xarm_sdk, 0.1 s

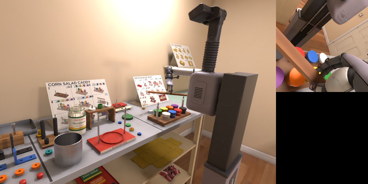R 419 -224 1033, 1 0 -100, -68 73 0, 18, tips 13 23 104, 21 53 106, 5 54 105, -8 37 47. Base. Camera -290 834 1317, 69 -68 -23, -69 -72 6
arm.set_servo_cartesian([418.6, -223.9, 1033.3, -179.9, 0.4, -137.1])
arm.set_gripper_position(191)
arm.move_thumb(13.0, 23.1, 104.4)
arm.move_index(21.1, 53.5, 105.8)
arm.move_middle(4.9, 54.2, 104.9)
arm.move_ring(-8.3, 36.6, 47.1)
base.move(0.0, 0.0, 0.0)

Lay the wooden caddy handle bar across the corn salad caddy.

arm.set_servo_cartesian([400.9, -208.7, 1033.5, -179.9, -0.1, -124.7])
arm.set_gripper_position(37)
arm.move_thumb(17.1, 51.2, 93.3)
arm.move_index(17.6, 37.1, 99.3)
arm.move_middle(4.3, 41.9, 99.1)
arm.move_ring(-8.3, 36.2, 47.1)
base.move(0.1, 0.1, 0.0)
